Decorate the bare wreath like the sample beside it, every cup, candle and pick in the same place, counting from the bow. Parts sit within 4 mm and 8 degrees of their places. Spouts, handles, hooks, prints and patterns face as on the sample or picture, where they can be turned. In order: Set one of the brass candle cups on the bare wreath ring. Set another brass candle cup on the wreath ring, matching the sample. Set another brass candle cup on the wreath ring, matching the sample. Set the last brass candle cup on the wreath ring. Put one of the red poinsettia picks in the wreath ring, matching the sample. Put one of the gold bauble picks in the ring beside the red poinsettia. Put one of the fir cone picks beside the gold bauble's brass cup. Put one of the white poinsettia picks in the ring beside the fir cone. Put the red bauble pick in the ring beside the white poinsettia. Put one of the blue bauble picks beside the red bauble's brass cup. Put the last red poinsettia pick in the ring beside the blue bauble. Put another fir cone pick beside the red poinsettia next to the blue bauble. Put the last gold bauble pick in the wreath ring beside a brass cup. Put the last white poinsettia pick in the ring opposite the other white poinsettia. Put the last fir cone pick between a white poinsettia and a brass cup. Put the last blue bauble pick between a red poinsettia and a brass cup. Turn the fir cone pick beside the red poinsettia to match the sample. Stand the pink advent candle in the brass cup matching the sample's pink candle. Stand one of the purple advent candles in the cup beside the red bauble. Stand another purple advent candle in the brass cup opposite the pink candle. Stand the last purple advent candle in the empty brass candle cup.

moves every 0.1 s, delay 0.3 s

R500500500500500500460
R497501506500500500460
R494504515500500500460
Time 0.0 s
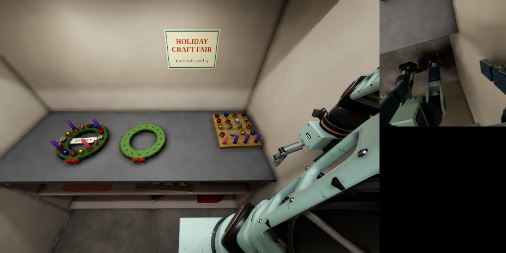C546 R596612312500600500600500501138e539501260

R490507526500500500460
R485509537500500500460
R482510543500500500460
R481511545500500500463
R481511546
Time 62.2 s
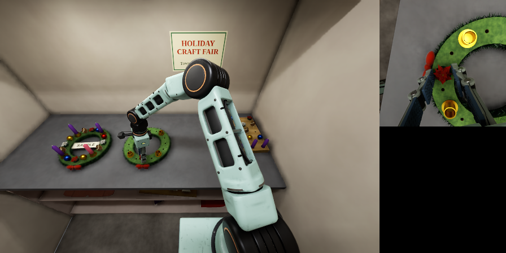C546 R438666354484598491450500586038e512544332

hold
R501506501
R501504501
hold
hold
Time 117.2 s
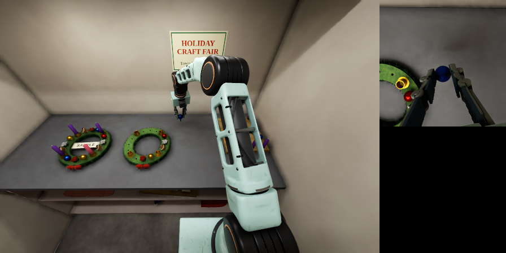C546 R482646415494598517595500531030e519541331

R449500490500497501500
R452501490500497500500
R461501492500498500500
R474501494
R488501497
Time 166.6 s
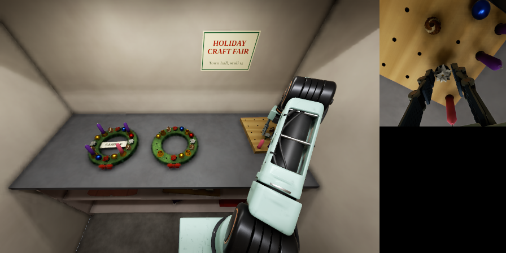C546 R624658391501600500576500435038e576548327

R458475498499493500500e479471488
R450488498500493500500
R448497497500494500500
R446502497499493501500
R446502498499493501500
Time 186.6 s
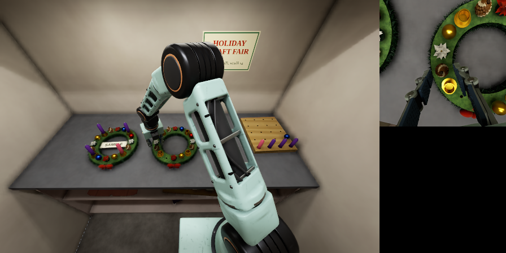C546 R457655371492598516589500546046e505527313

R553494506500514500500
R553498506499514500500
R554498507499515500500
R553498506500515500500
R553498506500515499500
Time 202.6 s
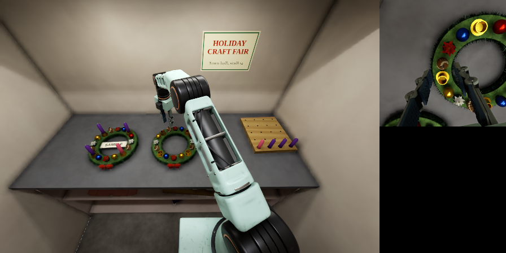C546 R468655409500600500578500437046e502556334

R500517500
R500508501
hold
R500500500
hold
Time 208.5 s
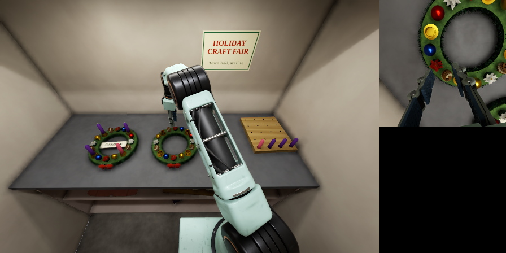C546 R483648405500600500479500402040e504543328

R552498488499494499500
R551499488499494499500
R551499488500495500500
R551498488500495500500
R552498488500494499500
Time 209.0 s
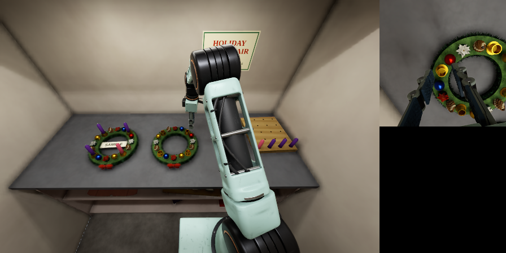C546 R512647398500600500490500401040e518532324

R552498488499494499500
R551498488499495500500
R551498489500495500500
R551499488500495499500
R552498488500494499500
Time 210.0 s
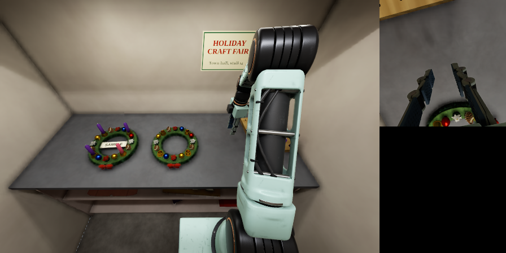C546 R568645385499600500510500401040e545524318

R552499488499495500500
R550499488499495499500
R547499489500495499500
R537500492
R525501494500499500500
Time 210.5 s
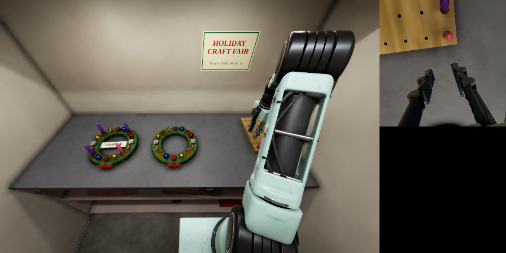C546 R596644378500600499521500402040e559526316

R512500497
R503500499
hold
hold
R500511499
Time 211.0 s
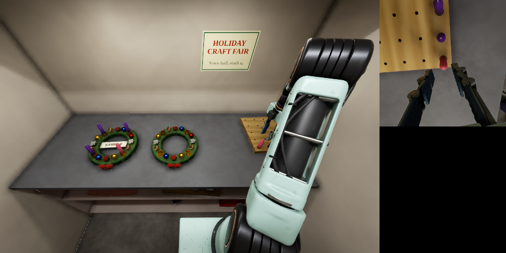C546 R608644375500600500524500403040e565528316

R500521499
R499529499
R499529500
R500525500
R500516500
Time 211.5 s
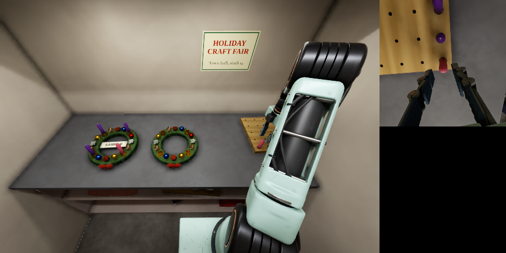C546 R608652375500600500524500403040e566531318

R500508500
hold
hold
R500500500
R500500500500500500471
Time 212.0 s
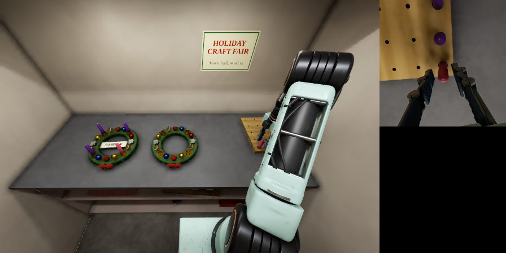C546 R608660375500600500524500403040e567534321

hold
hold
hold
hold
hold
hold
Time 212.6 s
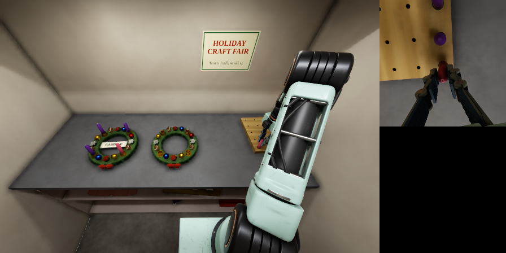C546 R608660375500600500524500403019e567534321

hold
R500490500e501494494
R500480500
R497469499
R491464499
R477465497500498500500
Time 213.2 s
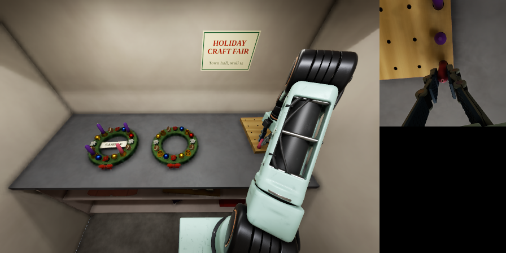C546 R608656375500600500524500403019e567532319

R463472495500496500500
R452482495499495500500
R449490495499495500500
R447494495499495501500
R447494495500495501500
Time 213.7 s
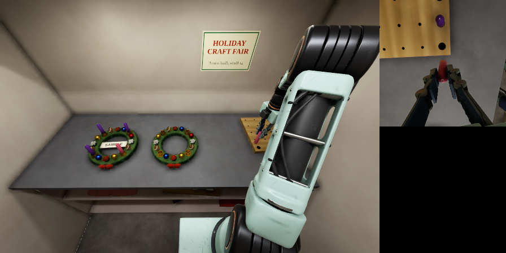C546 R593640374501600500528500404019e557520311

R447495495500495500500
R447495495500495500500
R448495494499495501500
R448495494499495501500
R448495494500495501500
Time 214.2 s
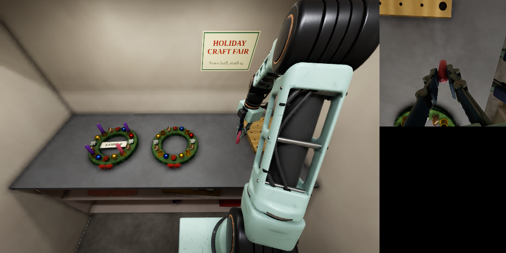C546 R564637371501600501538500407019e544513304

R447495495500494500500
R447494494500494500500
R447495494499495501500
R447495494500495501500
R448495495500495500500
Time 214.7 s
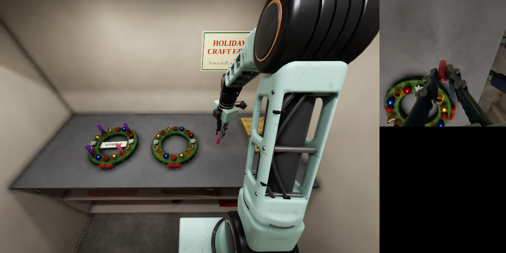C546 R536634368501600500547500412019e534510298

R449495495500495500500
R452495495500496501500
R462496496500497501500
R474497497
R487499499
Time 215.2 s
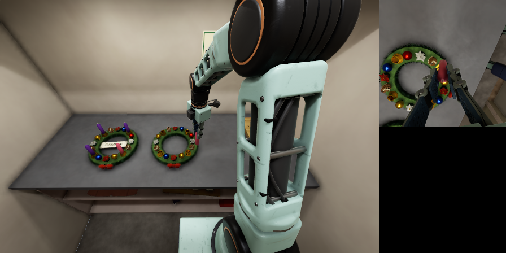C546 R508631365501600500555500416019e526510296

hold
R500500500
hold
R500501500
R501510500
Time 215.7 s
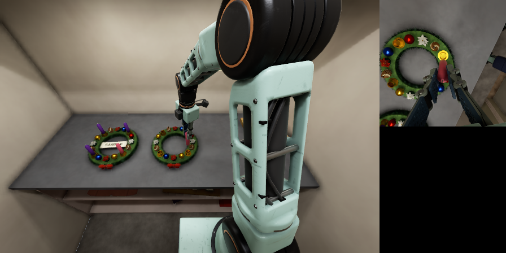C546 R500631364500600500556500417019e524510296

R501522500
R501531500
R500535500
R500528500
R500519500
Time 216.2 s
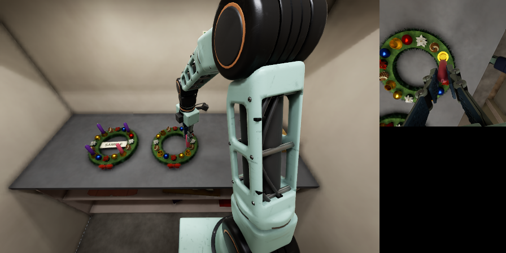C546 R501639364500600500556500417019e522512301

R500513500e502505509
R500511499e502505508
R501506500
hold
hold
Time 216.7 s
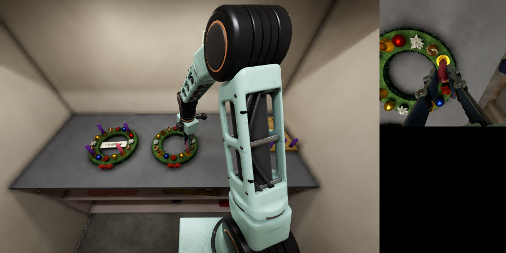C546 R501650364500600500556500417018e521516307

R500506500
R500510500
R500512500
R501512500
hold
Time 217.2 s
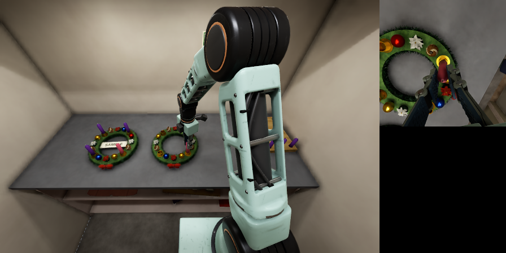C546 R501651364500600500556500417018e521517308

hold
R500505500
R500504500
R500503500
hold
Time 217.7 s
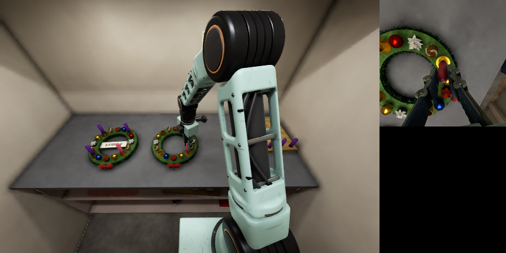C546 R501653364500600500556501417018e521518309

hold
R500502500499499500519
R500501500
R500500500500500499500
R500499500
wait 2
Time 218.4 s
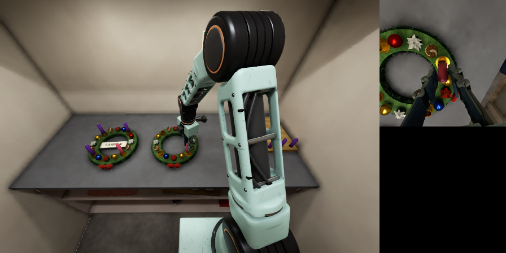C546 R501653364500600500556500417038e521518309

hold
hold
R500490500
R501479500
R504469500
R509465501
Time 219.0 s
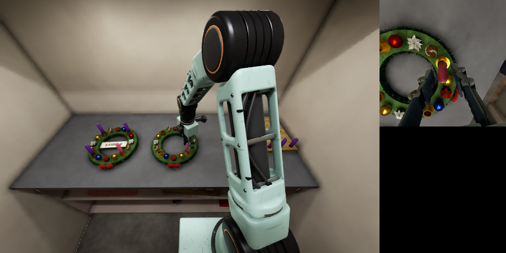C546 R501651363501600500556500417038e521517307

R525470503500500499500
R542479504501500498500
R551491504501500498500
R553499504502500497500
R553503505502500497500
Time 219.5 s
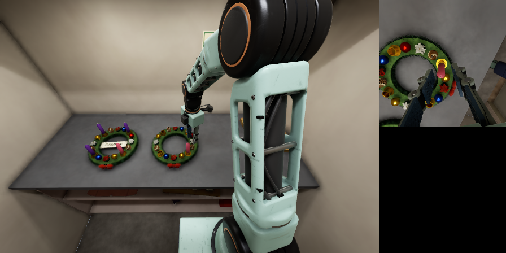C546 R511636365502600501556500417038e527510298

R553504505502499497500
R554504505502499496500
R553504505502500496500
R553503504502500496500
R553503505502500497500
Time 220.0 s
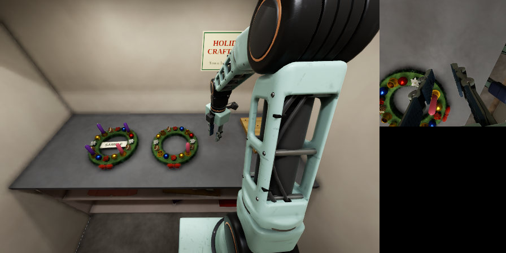C546 R540637367506600505557500418038e535510297

R554503505502500497500
R554504505502500496500
R553504505503500496500
R553503504503500497500
R553503504502500497500
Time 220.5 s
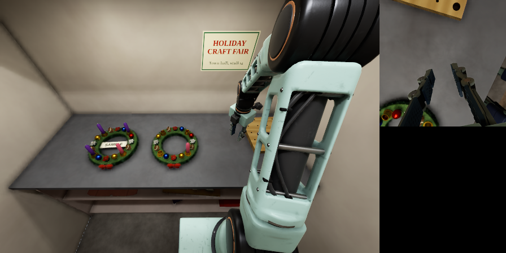C546 R570638370512599508557500418038e543511301

R553503505502500496500
R553503506503499496500
R553503504502499496500
R553504504502500497500
R552503505503500497500
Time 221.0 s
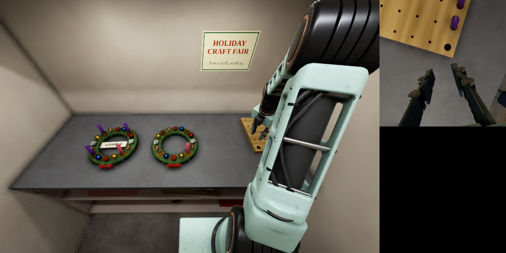C546 R599640372518598513558500418038e554516305

R553503504503500496500
R553503504502500496500e528514504
R553504505502500496500e529516503
R553503505503500497500e527517503
R552503504503499497500e526518503
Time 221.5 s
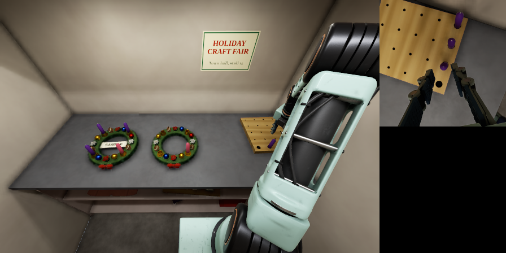C546 R628642375523596516558500419038e568523308

R548503504502500497500e525518502
R537503503e520516502
R525501502501500498500
R513500501
hold
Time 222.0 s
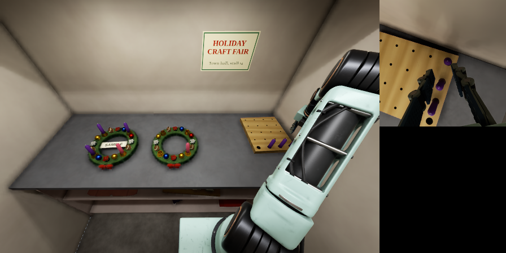C546 R654644377527594519558500419038e582533310

hold
hold
R499511500
R499522500
R499529500
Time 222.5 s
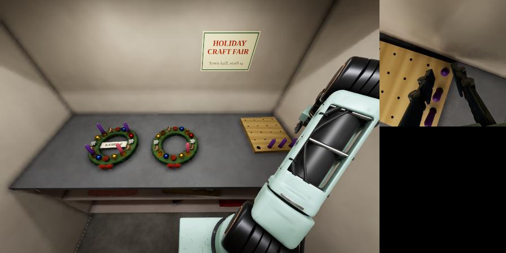C546 R657644377528594520558500419038e584534310

R500528501
R500524500
R500518500
R500508500
hold
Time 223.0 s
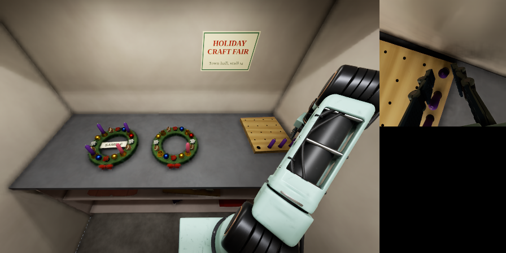C546 R657658377528594520558500419038e586541314

R500500500
hold
hold
hold
R500499500500500500473
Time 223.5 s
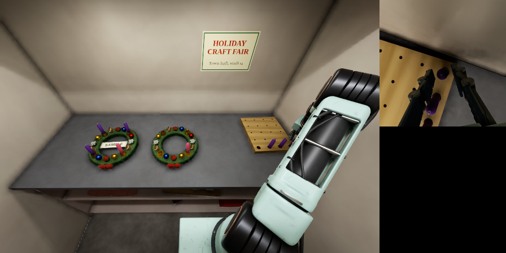C546 R657660377528594520558500419038e587542314

hold
R500500500
hold
hold
hold
R500500500500500500491
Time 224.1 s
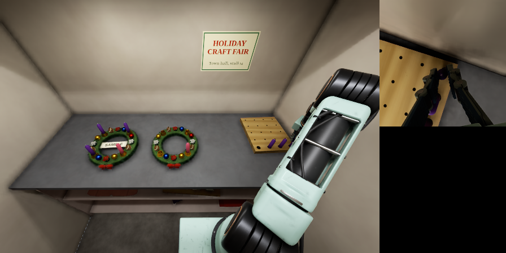C546 R657660377528594520558500419019e587542314

hold
hold
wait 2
R500491500
R500480500
R499467500
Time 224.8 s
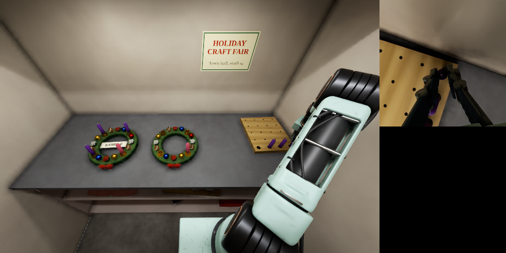C546 R657660377528594520558500419018e587542314

R497460501
R490454501
R482453503
R470461505
R459473507
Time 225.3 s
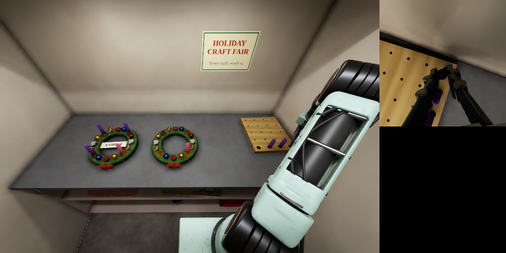C546 R656645377528594520558500419018e582532310

R452486508
R448495508
R447500509
R447500509
R446500509499499501500
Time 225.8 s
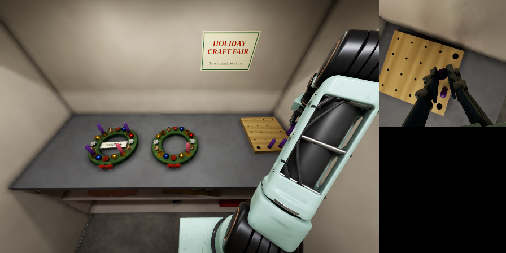C546 R636629381528594520558500419018e566521307

R447501508
R448502509
R448502509500500500500e478496498
R447502509
R446502508
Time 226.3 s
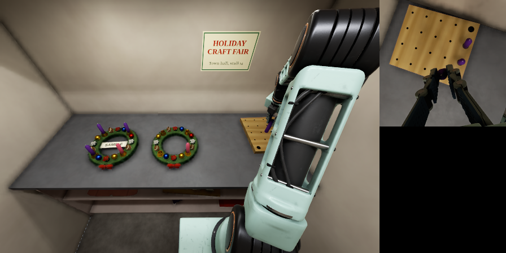C546 R607629385528594520559500419018e550516307

R446502509
R446502509
R447502508500499501500
R448503508
R447503509
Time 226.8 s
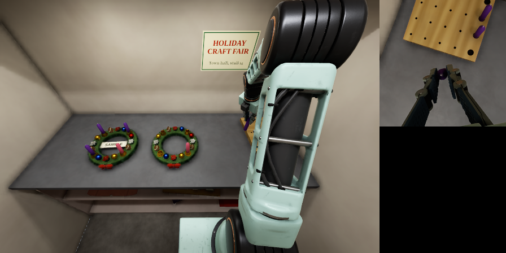C546 R578630390528594520559500419018e537515307

R447502509
R446502508
R447502508
R446503508
R447503509
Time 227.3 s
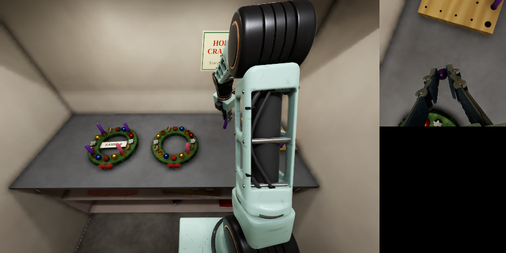C546 R549631395528594520559500420018e525517308

R446502509
R448502508
R449502508
R452502508
R461502506
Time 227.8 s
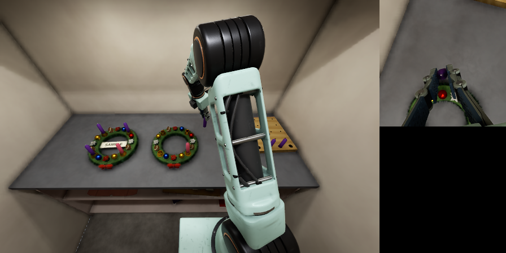C546 R519633399528594520559500420018e513522312

R474502504
R487500502500499501500
R496500501
R500500500
hold
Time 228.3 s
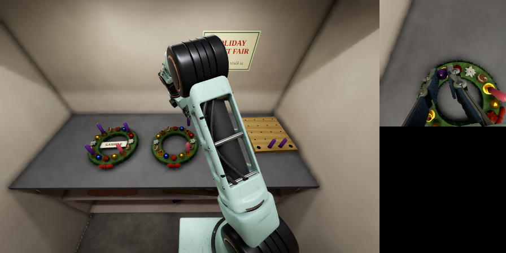C546 R499633403528594520560500420018e505528314

R500501500
R500509501
R500518501
R500525501
R500527500e497510509
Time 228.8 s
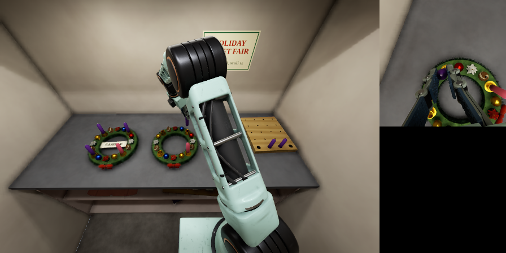C546 R498635403527594520560500420018e504529315

R500522500e498508508
R501516500e498506505
R501512500e498505504
R500510500e498505503
R500506500e499503502
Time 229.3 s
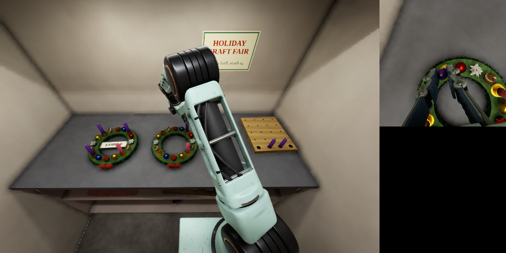C546 R499647403527594520560500420018e503534319

Re499502501
hold
hold
R500507500
R500511500
R500514500
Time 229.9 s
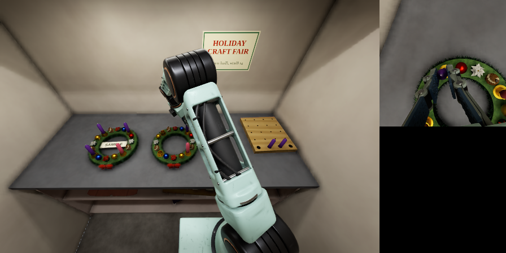C546 R499649403527594521560500420018e502534320

R500513500
R500509500
R500507500500500500500
R500505500
R500504500
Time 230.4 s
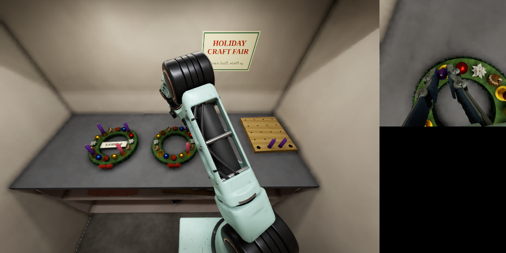C546 R498652404527594521560500420018e501536321

R500503500
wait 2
R500502500500500500519
R500501500
R500499500
R500498500
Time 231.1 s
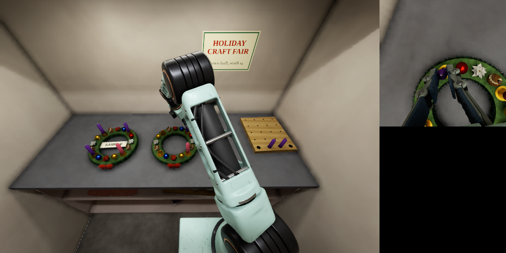C546 R499652403527594521560500420021e501536321

hold
hold
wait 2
R500490500
R501480500
R504469499
